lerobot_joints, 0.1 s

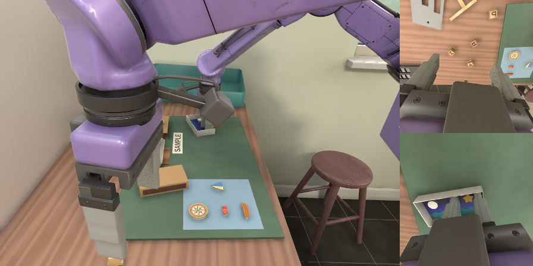R joints 125 -2 -12 81 29 -53 147, 577 -303 25, 0 0 -100, -52 86 0, 28. L joints 145 16 14 76 3 -86 34, 580 280 231, 0 0 -100, 0 -100 0, 94. Torso joints 688. Base. Camera 473 488 466, 14 -85 -51, -98 -18 5
{"right_j1.pos": 125.0, "right_j2.pos": -2.3, "right_j3.pos": -11.7, "right_j4.pos": 80.9, "right_j5.pos": 29.4, "right_j6.pos": -53.4, "right_j7.pos": 147.3, "right_grip.pos": 30, "left_j1.pos": 144.7, "left_j2.pos": 16.5, "left_j3.pos": 13.8, "left_j4.pos": 76.1, "left_j5.pos": 2.6, "left_j6.pos": -85.9, "left_j7.pos": 34.2, "left_grip.pos": 100, "t1.pos": 688.3, "forward.pos": 0.0, "left.pos": 0.0, "turn_left.pos": 0.0}

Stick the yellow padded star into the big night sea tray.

{"right_j1.pos": 126.4, "right_j2.pos": -2.5, "right_j3.pos": -11.9, "right_j4.pos": 81.4, "right_j5.pos": 29.4, "right_j6.pos": -54.1, "right_j7.pos": 147.6, "right_grip.pos": 26, "left_j1.pos": 144.7, "left_j2.pos": 16.5, "left_j3.pos": 13.7, "left_j4.pos": 76.1, "left_j5.pos": 2.6, "left_j6.pos": -85.9, "left_j7.pos": 34.2, "left_grip.pos": 100, "t1.pos": 688.3, "forward.pos": 0.0, "left.pos": 0.0, "turn_left.pos": 0.0}
